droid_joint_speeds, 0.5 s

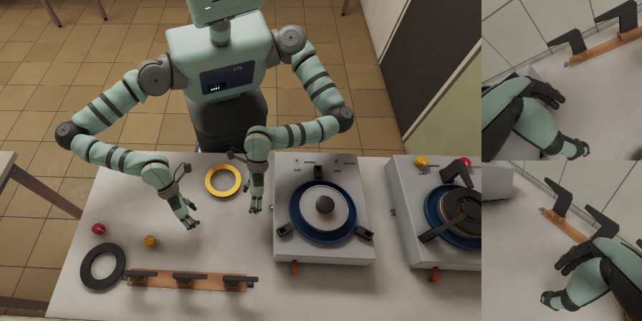R joints 44 80 -39 127 65 -63 97, 505 -229 829, 4 36 -93, 99 -10 0, 35, tips 13 16 105, 18 63 106, 4 63 105. L joints 80 32 -62 110 67 -102 125, 518 -51 854, 1 -29 -96, -100 1 -2, 61, tips 13 -2 104, 18 -76 105, 3 -76 105. Torso joints 155. Base. Camera 851 -150 1673, -50 12 -85, 29 96 -4

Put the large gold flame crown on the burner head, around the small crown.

[0.00, 0.00, 0.00, 0.00, 0.00, 0.00, 0.00, 0.57, 0.000, 0.000, 0.000, 0.000, 0.000, 0.000, 0.000, 0.000, 0.000, -0.10, -0.14, -0.06, -0.03, -0.18, -0.06, 0.32, 0.24, 0.000, 0.000, 0.000, 0.000, 0.000, 0.000, 0.000, 0.000, 0.000, 0.000, 0.000, 0.000, 0.000]
